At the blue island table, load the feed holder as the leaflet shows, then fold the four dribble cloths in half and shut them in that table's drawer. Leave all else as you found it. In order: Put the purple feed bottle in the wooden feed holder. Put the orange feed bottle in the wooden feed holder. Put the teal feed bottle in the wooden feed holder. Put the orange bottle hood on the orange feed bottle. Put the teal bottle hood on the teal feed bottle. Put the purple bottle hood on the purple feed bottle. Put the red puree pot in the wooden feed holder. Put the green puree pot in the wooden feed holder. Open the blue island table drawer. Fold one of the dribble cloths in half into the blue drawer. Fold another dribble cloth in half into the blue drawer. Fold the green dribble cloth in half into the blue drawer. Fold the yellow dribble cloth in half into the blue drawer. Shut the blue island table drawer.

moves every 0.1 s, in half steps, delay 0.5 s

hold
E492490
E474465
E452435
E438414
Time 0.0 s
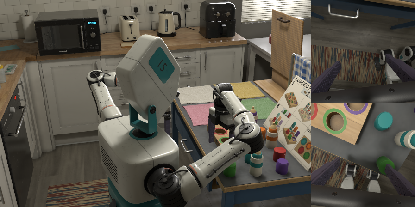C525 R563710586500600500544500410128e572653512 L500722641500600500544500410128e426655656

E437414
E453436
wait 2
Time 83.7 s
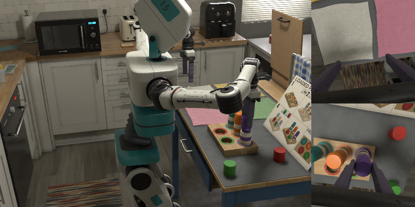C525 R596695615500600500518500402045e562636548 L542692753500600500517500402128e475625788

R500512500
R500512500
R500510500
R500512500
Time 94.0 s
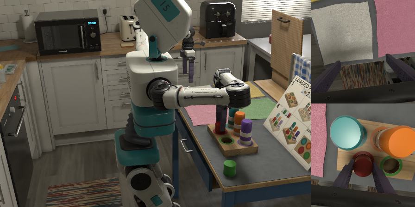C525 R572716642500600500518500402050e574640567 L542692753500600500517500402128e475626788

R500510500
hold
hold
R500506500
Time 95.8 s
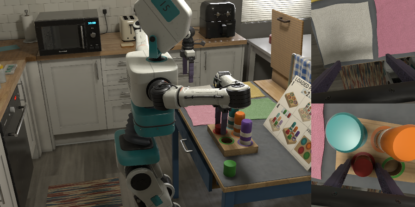C525 R572719642499600500518500402070e574641568 L542692753500600500517500402128e475626788

R489494409
R493500410500500500500e442512414
R499502412e435510418
R499504412
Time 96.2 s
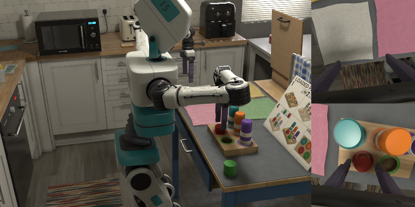C525 R572711642500600500518500402070e573637567 L542692753500600500517500402128e475626788

R498504410
R498504410
R498504410
R498502410
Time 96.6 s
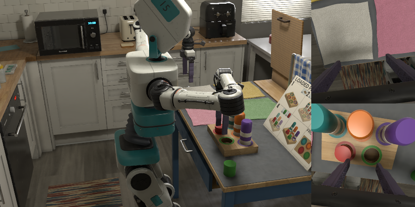C525 R570709623500600501518501402074e562639548 L542692753500600500517500402128e475626788

R499502412
R499504412
R498504410
R499506414
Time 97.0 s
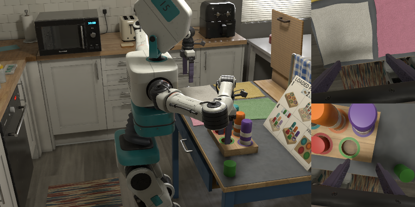C525 R570710603500600501518501402074e545644532 L542692753500600500517500402128e475626788

R502518430
R505532452
R505534475497500499500
R502530493
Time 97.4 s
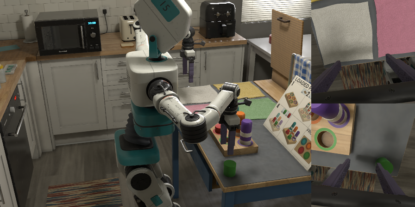C525 R570710586500600501518501402074e526650522 L542692753500600500517500402128e475626788

R500526500
R500524500
R500516500
hold
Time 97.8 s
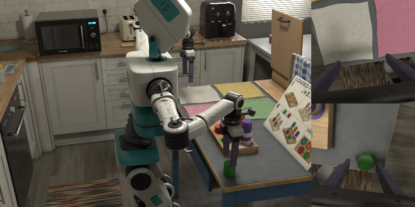C525 R570714568500600501518501402074e513654520 L542692753500600500517500402128e475626788

hold
R500500500500500500494
hold
hold
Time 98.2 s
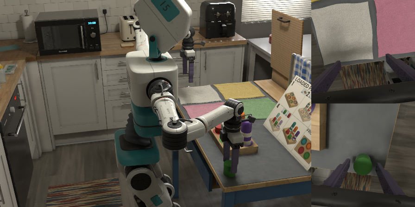C525 R570721567500600500518500402074e512654519 L542692753500600500517500402128e475626788

hold
R500500500500500500494
hold
R500500500500500500494
hold
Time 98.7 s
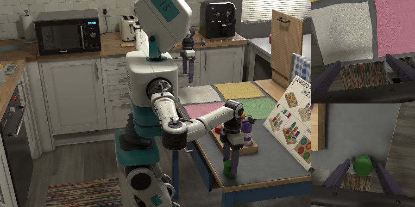C525 R570721567500600500518500402074e512654519 L542692753500600500517500402128e475626788

R500500500500500500494
hold
R500500500500500500494
hold
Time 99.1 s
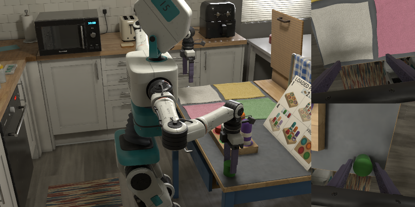C525 R570721567500600500518500402062e512654519 L542692753500600500517500402128e475626788

hold
hold
R501476502
R500454506501500502500
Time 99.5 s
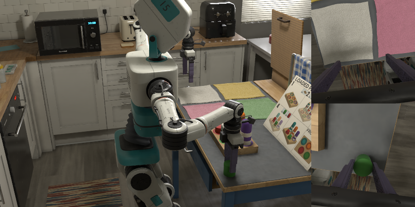C525 R570721567500600500518500402050e512654519 L542692753500600500517500402128e475626788

R503454522
R508462537
R509466546
R509468552
R509480566
R510494581e574474526
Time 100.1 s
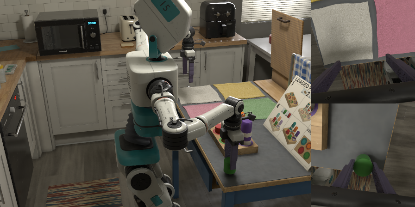C525 R570718567500600500518500402049e512654520 L542692753500600500517500402128e475626788

R510500587e581468535
R510498587e581472543
R508500588e579476548
R510500587e578478557
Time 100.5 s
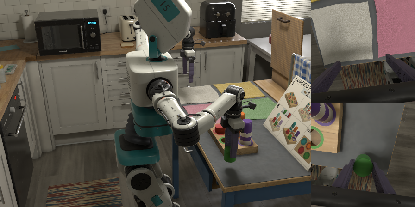C525 R572708577500600500518500402049e523651522 L542692753500600500517500402128e475625788

R510500589e572474559
R508500584e564478561
R505502555
R502508527
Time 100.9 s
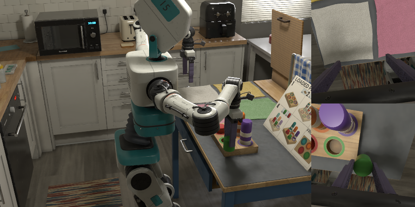C525 R574708596500600499518499402049e541645529 L542692753500600500517500402128e475625788

R502510514
R501510510
R501506508
hold
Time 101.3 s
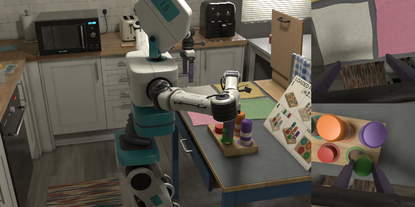C525 R576708615500600499518499402049e558639543 L542692753500600500517500402128e475625788

hold
hold
R499502498
R499504496
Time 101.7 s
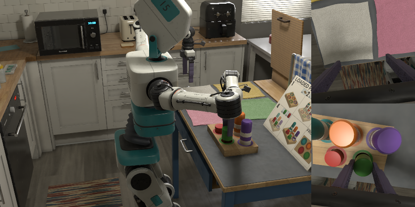C525 R576710620500600500518500402049e561640546 L542692753500600500517500402128e475625788

R499504496
R497504499
R498508501
R500510500
R500510500
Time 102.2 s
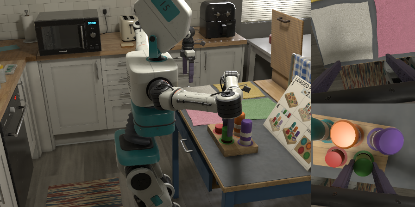C525 R577710620500600500518500402049e561640547 L542692753500600500517500402128e475625788

R500508500
R500510500
R500512500
R500512500
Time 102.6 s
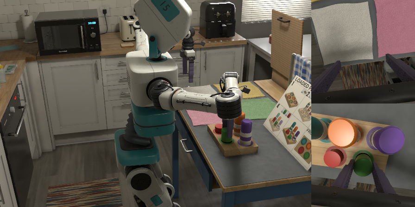C525 R576712620500600500518500402049e561641546 L542692753500600500517500402128e475626788

R500512500
R500514500
R500514500
R500512500
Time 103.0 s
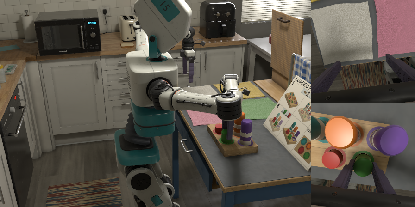C525 R576714620500600500518500402049e561642546 L542692753500600500517500402128e475626788

R500510500
R500508500
R500508500500500500500
hold
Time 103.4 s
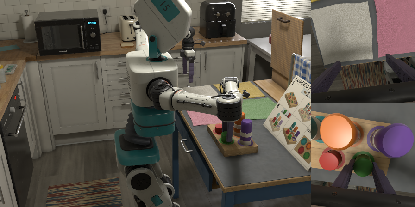C525 R576717620500600500518500402049e562643546 L542692753500600500517500402128e475625788

hold
R500504500
R500502500500500500520
R500500500
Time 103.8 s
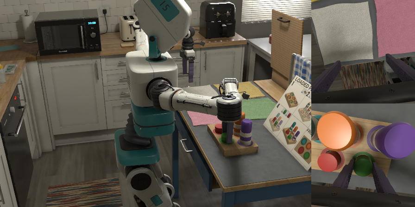C525 R576718620500600500518500402049e562644547 L542692753500600500517500402128e475625788

hold
hold
hold
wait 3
R502482499
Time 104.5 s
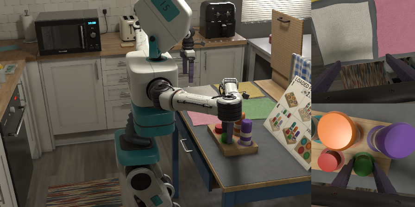C525 R576718620500600500518500402064e562644547 L542692753500600500517500402128e475626788

R502466499501500502500
R503462501
R501458502
R494446500
R489430497e491468497
R484424497e489464497
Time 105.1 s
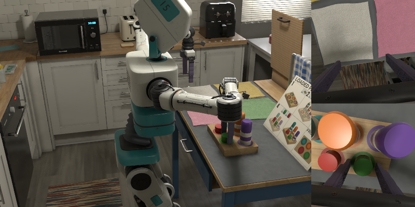C525 R576717620500600500518500402069e562643546 L542692753500600500517500402128e475625788

R485424499e489464499
R485424499
R487430498
R491458499
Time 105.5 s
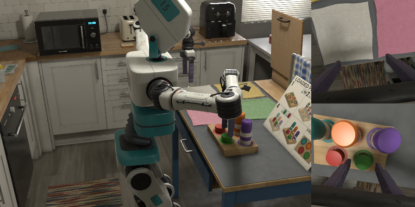C525 R576707620500600500518500402069e561639546 L542692753500600500517500402128e475625788

R497488499
hold
hold
hold
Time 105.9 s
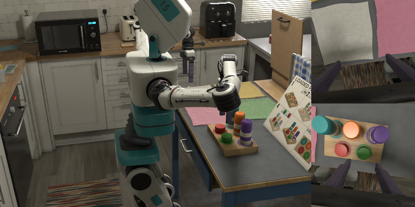C525 R573689619500600500518500402069e558631546 L542692753500600500517500402128e475625788

R500500500
R500496500 L500496500
R500482500e497482499 L500482500e500484500
R500466500e497466499 L500466500e500468500
